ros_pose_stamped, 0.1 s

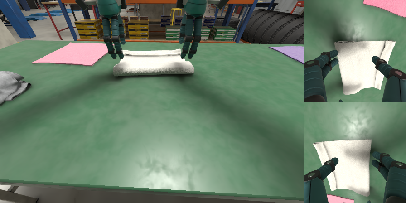R 604 -107 907, 12 3 -99, -99 -2 -12, 82, tips 0 -50 145, 12 49 147, -12 49 147. L 605 107 906, 12 -3 -99, 99 -1 12, 82, tips 0 50 146, 12 -49 146, -12 -49 146. Base. Head 0 43. Camera 191 0 1038, 73 0 -68, 0 -100 0
right_pose: {position: {x: 0.6038, y: -0.1070, z: 0.9075}, orientation: {x: -0.713, y: 0.698, z: -0.033, w: 0.052}}
right_gripper: {position: 0.0820}
right_thumb: {thumb_x: 0.0000, thumb_y: -0.0502, thumb_z: 0.1454}
right_index: {index_x: 0.0115, index_y: 0.0491, index_z: 0.1467}
right_middle: {middle_x: -0.0115, middle_y: 0.0486, middle_z: 0.1469}
left_pose: {position: {x: 0.6047, y: 0.1074, z: 0.9056}, orientation: {x: 0.710, y: 0.701, z: 0.030, w: 0.053}}
left_gripper: {position: 0.0818}
left_thumb: {thumb_x: 0.0000, thumb_y: 0.0499, thumb_z: 0.1455}
left_index: {index_x: 0.0115, index_y: -0.0489, index_z: 0.1464}
left_middle: {middle_x: -0.0115, middle_y: -0.0493, middle_z: 0.1463}
base: {forward: 0.0000, left: 0.0000, turn_left: 0.000}
head: {pan: 0.000, tilt: 0.749}

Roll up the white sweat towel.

right_pose: {position: {x: 0.5806, y: -0.1071, z: 0.9000}, orientation: {x: -0.714, y: 0.700, z: -0.004, w: 0.023}}
right_gripper: {position: 0.0822}
right_thumb: {thumb_x: 0.0000, thumb_y: -0.0497, thumb_z: 0.1457}
right_index: {index_x: 0.0115, index_y: 0.0499, index_z: 0.1464}
right_middle: {middle_x: -0.0115, middle_y: 0.0478, middle_z: 0.1472}
left_pose: {position: {x: 0.5802, y: 0.1061, z: 0.8988}, orientation: {x: 0.711, y: 0.703, z: 0.003, w: 0.021}}
left_gripper: {position: 0.0819}
left_thumb: {thumb_x: 0.0000, thumb_y: 0.0503, thumb_z: 0.1456}
left_index: {index_x: 0.0115, index_y: -0.0485, index_z: 0.1467}
